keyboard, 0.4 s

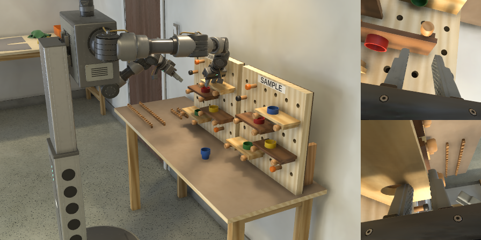R 145 738 2297, -23 81 54, -90 3 -43, 23. L -13 749 2430, 64 70 32, -44 0 90, 34. Base. Camera 1076, 0 38 93, 100 1 0

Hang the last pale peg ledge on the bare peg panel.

R> d1 z16
